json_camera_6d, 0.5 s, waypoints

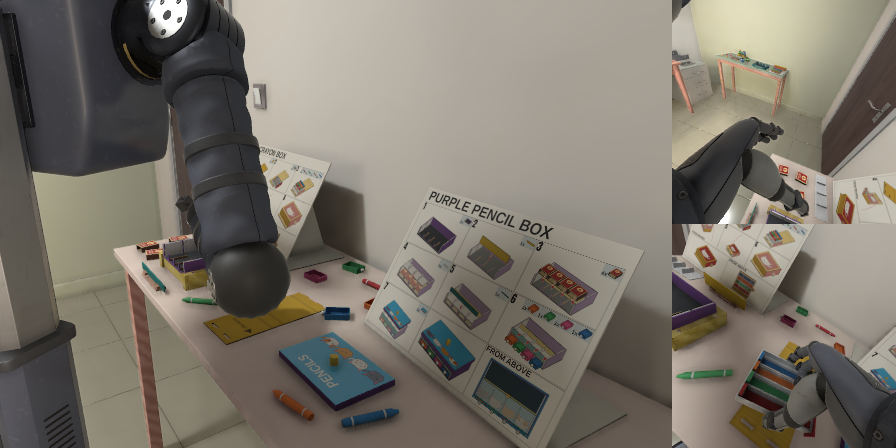R -204 126 1018, -20 87 46, 66 -22 71, 55, tips 15 -1 125, 15 93 125, 6 44 68, -10 41 60, -22 40 55. L -476 -257 1199, 24 44 87, 94 10 -31, 96, tips 15 12 123, 21 -106 124, 4 -106 125, -13 -107 122, -28 -104 102. Base. Camera 506, 0 -96 -29
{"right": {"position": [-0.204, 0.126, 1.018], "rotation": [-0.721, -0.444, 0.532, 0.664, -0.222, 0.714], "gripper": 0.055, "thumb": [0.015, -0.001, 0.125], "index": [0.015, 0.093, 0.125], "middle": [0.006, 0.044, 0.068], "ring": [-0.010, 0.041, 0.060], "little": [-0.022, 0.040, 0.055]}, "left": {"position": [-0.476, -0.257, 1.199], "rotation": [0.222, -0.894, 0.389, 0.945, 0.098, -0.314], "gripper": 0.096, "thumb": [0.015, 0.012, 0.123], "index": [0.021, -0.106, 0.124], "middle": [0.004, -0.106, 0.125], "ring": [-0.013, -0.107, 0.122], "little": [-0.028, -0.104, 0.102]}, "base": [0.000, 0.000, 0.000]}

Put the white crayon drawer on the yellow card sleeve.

{"right": {"position": [-0.203, 0.173, 1.015], "rotation": [-0.592, -0.470, 0.655, 0.790, -0.181, 0.585], "gripper": 0.041, "thumb": [0.015, 0.004, 0.125], "index": [0.015, 0.088, 0.126], "middle": [0.006, 0.044, 0.068], "ring": [-0.010, 0.041, 0.060], "little": [-0.022, 0.040, 0.055]}, "left": {"position": [-0.477, -0.256, 1.199], "rotation": [0.221, -0.894, 0.389, 0.945, 0.097, -0.314], "gripper": 0.096, "thumb": [0.015, 0.012, 0.123], "index": [0.021, -0.106, 0.124], "middle": [0.004, -0.106, 0.125], "ring": [-0.013, -0.107, 0.122], "little": [-0.028, -0.104, 0.102]}, "base": [0.000, 0.000, 0.000]}
